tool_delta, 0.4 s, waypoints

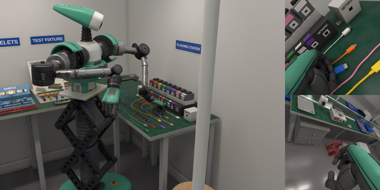R -128 512 1184, 0 100 0, -11 0 -99, 8, tips 18 30 107, 18 64 108, 6 44 74, -10 40 66, -21 39 60. L 114 767 1801, 1 100 0, -93 1 -37, 0, tips 18 -40 106, 19 -55 108, 6 -44 72, -10 -40 64, -21 -39 58. Base. Camera 763, 0 32 95, 100 0 0

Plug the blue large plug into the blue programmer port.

R500500500500500500499t500500500i500500500m500500500l500500500 L500503497500500499501t501497498i501505498m500500499r500500500l500500499 B500500500
